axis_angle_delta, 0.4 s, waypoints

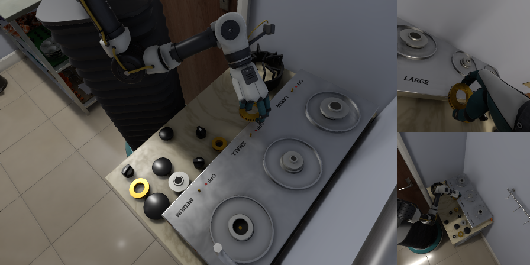R 416 -384 131, 0 -1 -100, 40 -92 1, 67, tips 15 6 124, 24 87 125, 6 88 125, -10 42 56, -22 42 51. Base. Camera 299 -801 683, -6 53 -84, 99 -3 -9

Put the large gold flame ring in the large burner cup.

position: 14.6 0.2 1.7; rotation: 0.00 -0.02 1.00 22.2; gripper: 5.2; thumb: 0.1 1.7 -0.1; index: -0.1 -1.0 0.0; middle: 0.0 -0.8 -0.1; ring: 0.0 0.0 0.0; little: 0.1 0.0 0.0
base: 0.0 0.0 0.0
